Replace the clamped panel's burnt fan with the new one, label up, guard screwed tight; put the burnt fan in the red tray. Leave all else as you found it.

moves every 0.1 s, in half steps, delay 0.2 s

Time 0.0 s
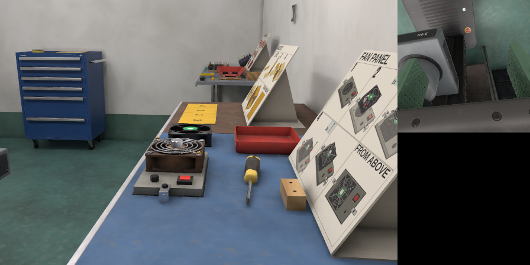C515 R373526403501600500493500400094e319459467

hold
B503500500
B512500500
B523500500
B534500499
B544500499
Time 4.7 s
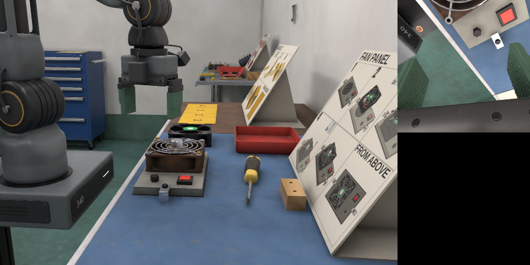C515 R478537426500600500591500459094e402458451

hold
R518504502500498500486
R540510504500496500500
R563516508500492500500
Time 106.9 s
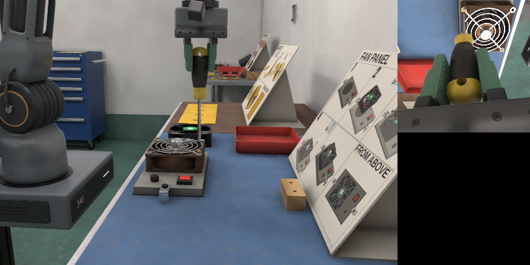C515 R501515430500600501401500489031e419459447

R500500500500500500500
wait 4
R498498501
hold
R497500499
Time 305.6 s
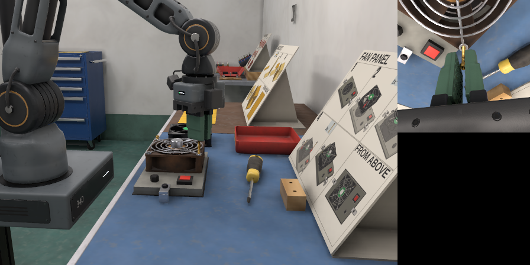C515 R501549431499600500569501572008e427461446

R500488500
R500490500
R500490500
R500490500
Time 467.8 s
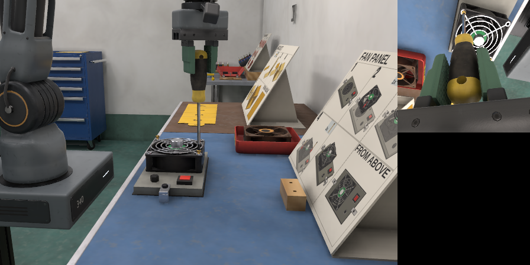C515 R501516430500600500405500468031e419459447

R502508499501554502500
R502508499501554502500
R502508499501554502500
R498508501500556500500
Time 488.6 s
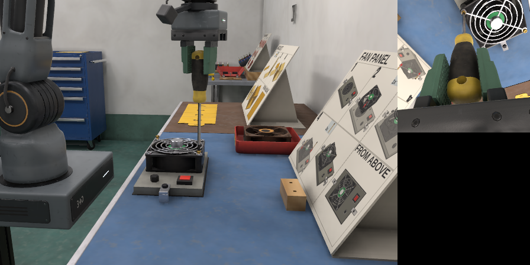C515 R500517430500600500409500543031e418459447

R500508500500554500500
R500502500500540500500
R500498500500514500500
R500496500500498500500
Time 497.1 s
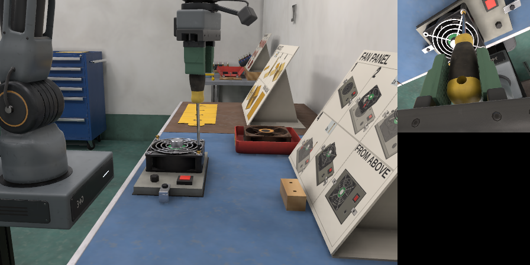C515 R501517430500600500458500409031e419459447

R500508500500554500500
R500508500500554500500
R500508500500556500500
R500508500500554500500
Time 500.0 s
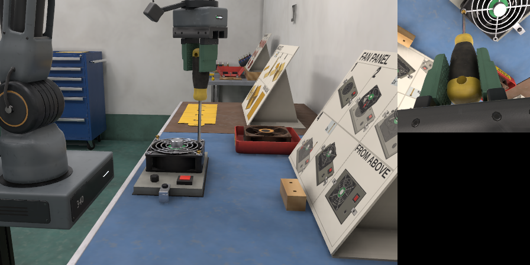C515 R500515430500600500427500568031e418459447

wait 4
R500500500500480500500
R500500500500446500500
R500500500500424500500
R501500502500416500500
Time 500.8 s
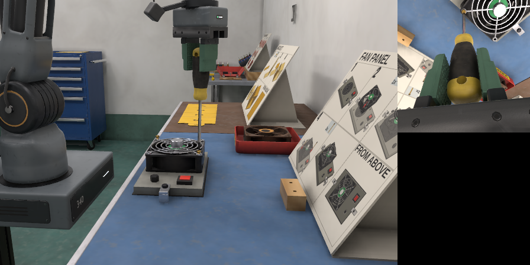C515 R501515430500600500423500564031e418459447

R501500502500414500500
R500500500500414500500
R500498500500414500500
R499498498502414499500
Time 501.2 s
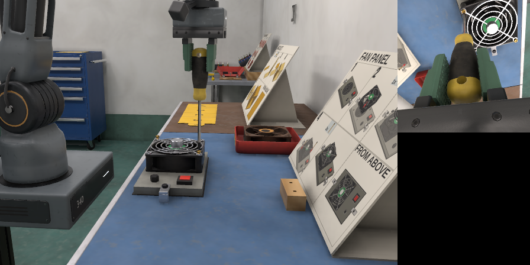C515 R501515430500600500400500509031e418459447

R499500498502414499500
R499500498500414500500
R497500499499414498500
R498498501499414498500
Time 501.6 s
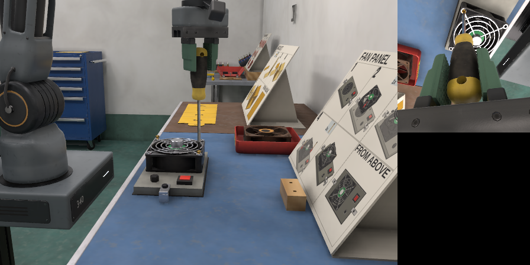C515 R501515430500600501415500447031e419459447

R500498500500414500500
R500498500500414500500
R502500499500414500500
R502500499500414500500
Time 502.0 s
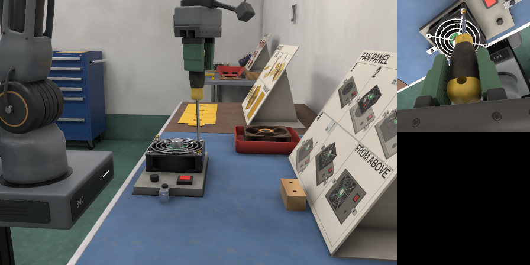C515 R501515430500600500463501407031e418459447

R502500499500412500500
R500500500500414500500
R500498500500414500500
R500500500500414500500
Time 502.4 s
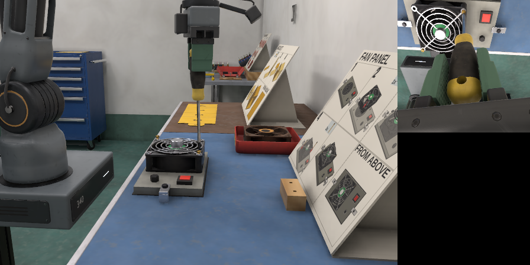C515 R501515430500600501526501404031e419459447

R500500500500434500500
R498500501499468498500
hold
hold
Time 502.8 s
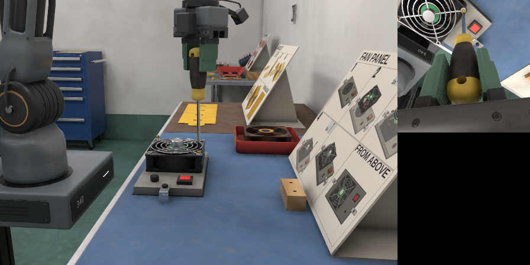C515 R501515430500600501575501434031e419459447

hold
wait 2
R498498501
hold
R498500501
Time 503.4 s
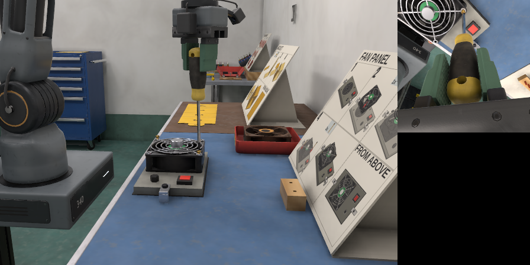C515 R501515430500600500578500437031e418459447

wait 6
R500500500
R500502500
R500504500
R500506500
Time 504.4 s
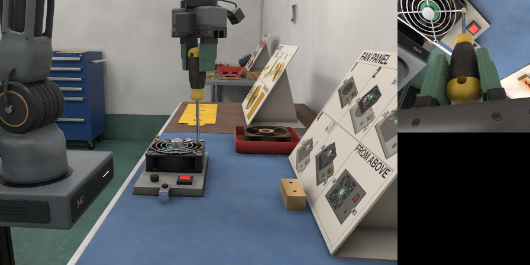C515 R501515431500600500578500437031e418459447

R500506500
R500504500
R500504500
R502504499501498502500
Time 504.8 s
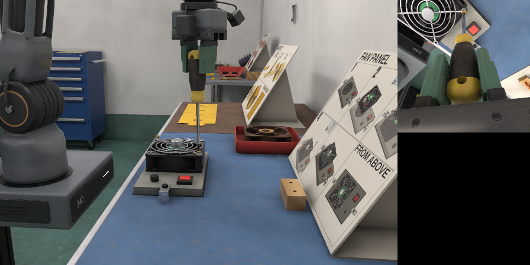C515 R501516431501600500578500437031e418459447

hold
hold
hold
R500506500
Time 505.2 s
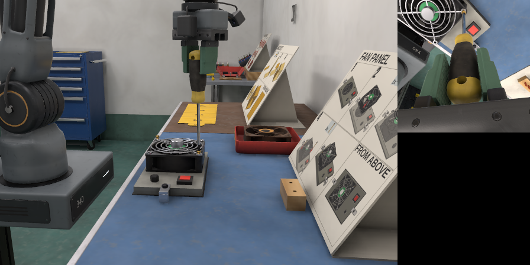C515 R501516430500600501578500438031e418459447

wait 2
R500508500
hold
R498508501500512500500
R498506501500534500500
R502508499501550502500
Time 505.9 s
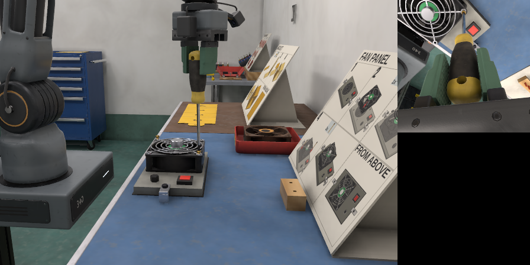C515 R501517430500600501578500438031e418459447

R502508499501554502500
R502508499501554502500
R498508501500554500500
R498508501500556500500
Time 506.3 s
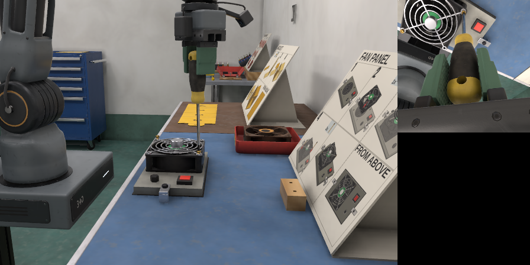C515 R501517430500600501555500417031e418459447

R502508499501556502500
R502508499501554502500
R502508499501554502500
R498508501500554500500
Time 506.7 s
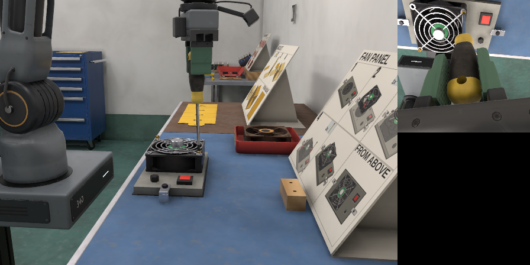C515 R501517430501600500518500402031e418459447

R498508501500554500500
R498508501500556500500
R502508499501556502500
R502508499501554502500
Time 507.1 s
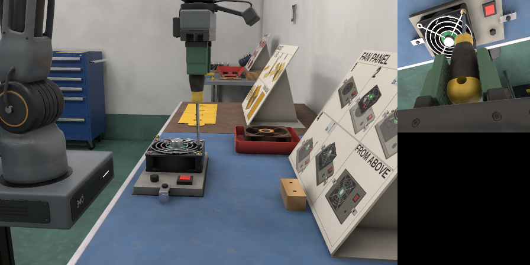C515 R501517430501600500479500402031e418459447

R502508499501554502500
R498508501500556500500
R498508501500554500500
R502508499501554502500
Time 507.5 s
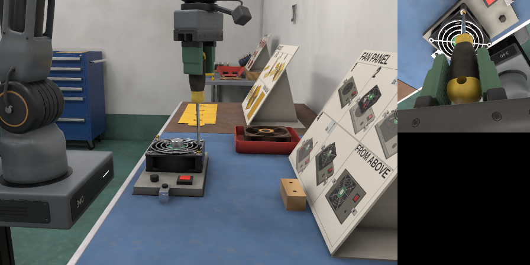C515 R501517430501600500442500418031e418459447

R502508499501554502500
R502508499501554502500
R500508500500556500500
R500508500500556500500
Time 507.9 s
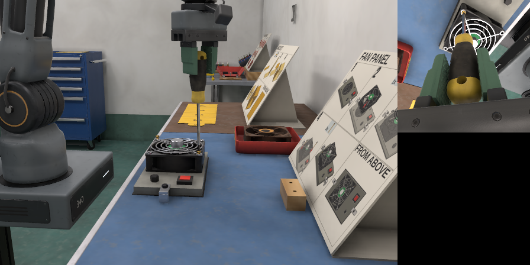C515 R501517430500600500415500447031e418459447

R500508500500554500500
R500508500500554500500
R502508499501554502500
R502508499501554502500
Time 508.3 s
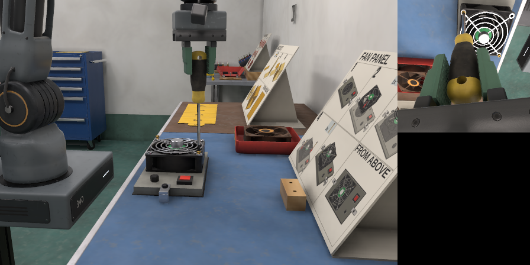C515 R500517430501600500401501485031e418459447

R500508500500554500500
R500508500500556500500
R500508500500556500500
R502508499501556502500
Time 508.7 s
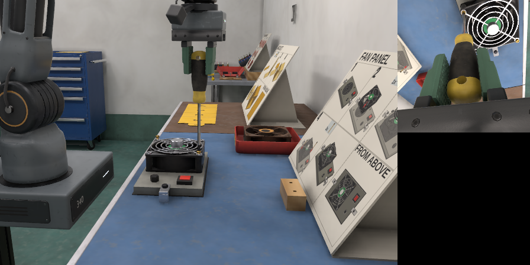C515 R500517430500600500403500524031e418459447

R502508499501554502500
R498502501500540500500
R500498500500516500500
R500496500500498500500
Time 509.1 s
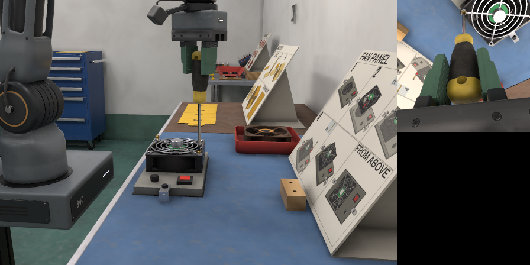C515 R500517430500600500421500561031e418459447

R502498499501492502500
R500498500500492500500
R500496500
R498494501
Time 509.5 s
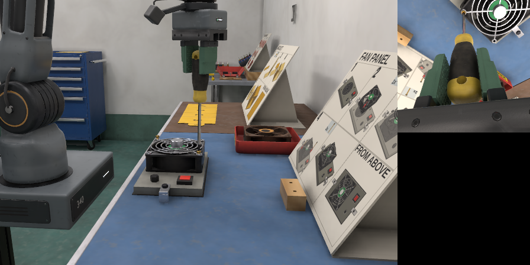C515 R500516430500600500423500564031e418459447

hold
R500496500
hold
hold
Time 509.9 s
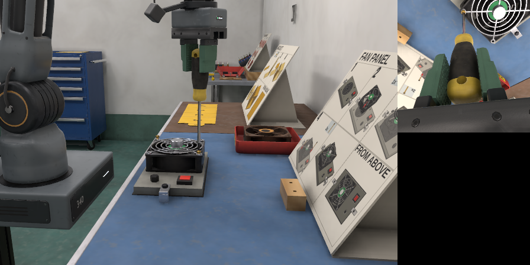C515 R500516430500600500422500563031e418459447

hold
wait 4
R500500500500480500500
R500500500500446500500
R500500500500424500500
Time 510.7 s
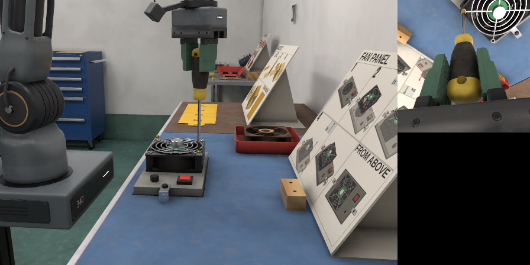C515 R500515430500600500421500561031e418459447

R501500502500416500500
R500500500500414500500
R500500500500414500500
R500498500500416500500
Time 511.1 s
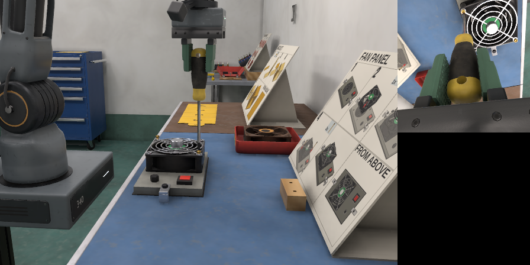C515 R500516430500600500400500509031e418459447

R500498500500416500500
R500500500500414500500
R500500500500414500500
R500500500500414500500
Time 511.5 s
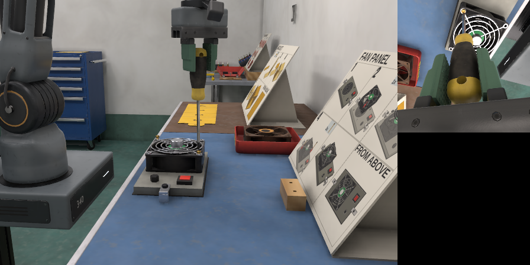C515 R501515430500600500414500448031e418459447

R500498500500414500500
R500500500500414500500
R500500500500414500500
R500500500500414500500
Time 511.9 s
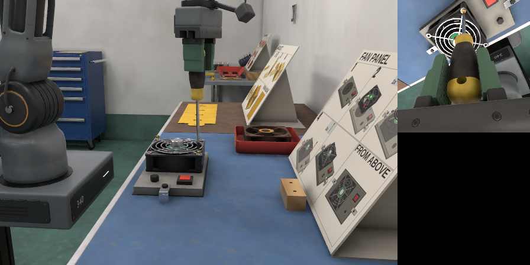C515 R501515430500600500462500408031e418459447

R500498500500414500500
R500498500500414500500
R501498497502414499500
R501500497502414499500
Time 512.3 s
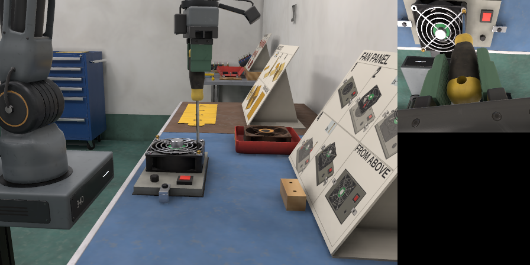C515 R501515430500600500525500403031e418459447

R502500499500414500500
R498500501499432498500
R498500501499468498500
R500500500500492500500
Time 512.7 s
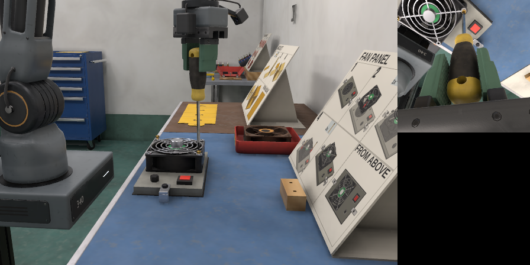C515 R501515431500600501577501437031e419459447

hold
R500498500
hold
hold
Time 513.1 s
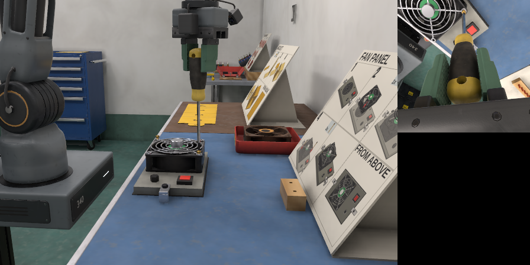C515 R501515431500600501582500443031e418459447

hold
R500502500
R500504500
R500504500
R500504500
R500506500
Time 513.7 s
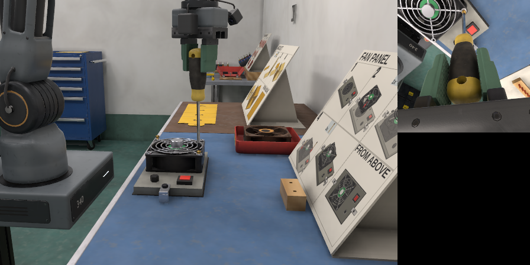C515 R501516431500600501582500443031e418459447

R500506500
R500504500
R500506500
hold
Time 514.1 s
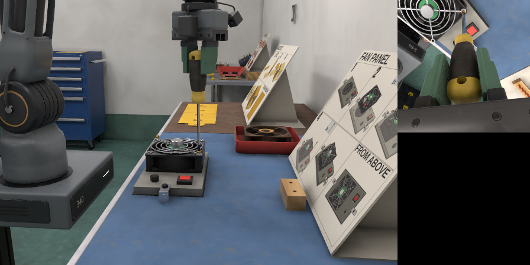C515 R501517431500600500582500443031e418459447

hold
R500504500
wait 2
R500506500
R500508500
hold
R498508501500512500500
R498508501500532500500
R502508499501548502500
R502506499501554502500
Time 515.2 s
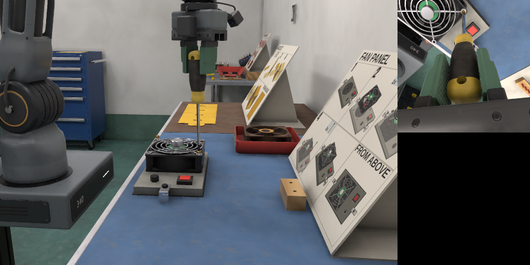C515 R501517431501600500578500438031e418459447

R502508499501554502500
R498508501500554500500
R498508501500554500500
R502508499501556502500
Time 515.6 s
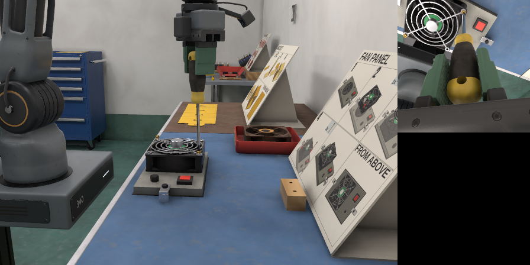C515 R501517430500600500549500413031e419459447

R502508499501556502500
R502508499501554502500
R498508501500554500500
R498508501500554500500
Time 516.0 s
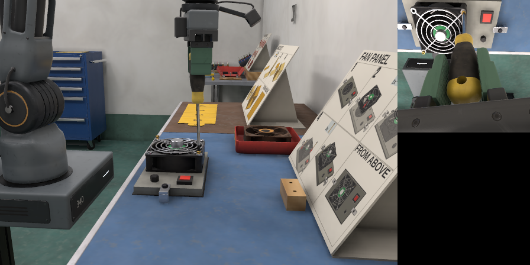C515 R501517430500600500510500401031e419459447

R498508501500554500500
R502508499501554502500
R502508499501556502500
R502508499501556502500
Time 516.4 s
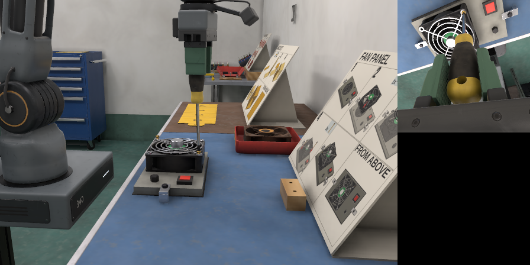C515 R501517430501600500471500404031e418459447

R500508500500556500500
R500508500500554500500
R500508500500554500500
R500508500500554500500
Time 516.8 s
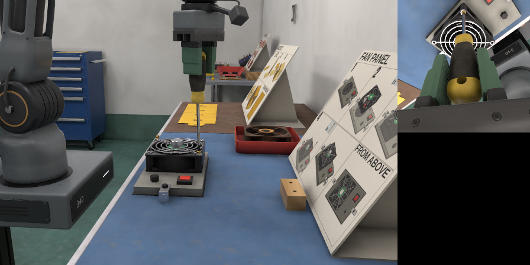C515 R501517430500600500435500424031e419459447

R500508500500556500500
R500508500500554500500
R502508499501554502500
R502508499501556502500
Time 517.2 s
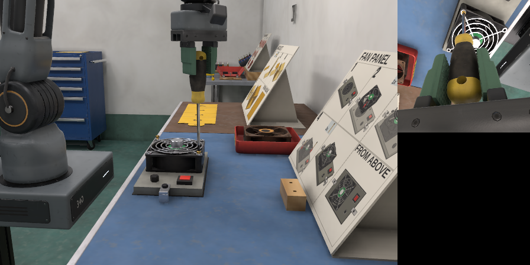C515 R501517430501600500411501455031e418459447

R500508500500556500500
R500508500500554500500
R500508500500554500500
R502508499501554502500
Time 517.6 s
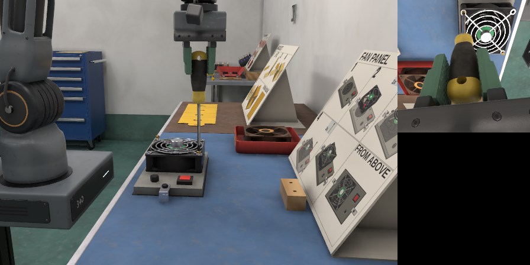C515 R500517430501600500400501493031e418459447

R500508500500554500500
R500506500500554500500
R500508500500556500500
R502508499501556502500
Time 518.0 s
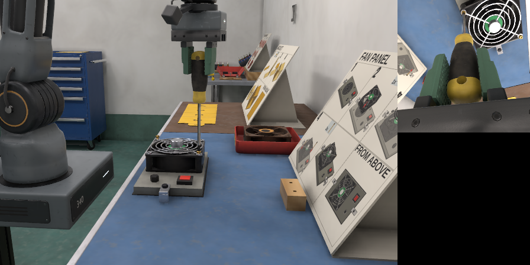C515 R500517430500600500405500532031e418459447

R502502499501540502500
R502498499
R500496500500498500500
R496496501499492498500
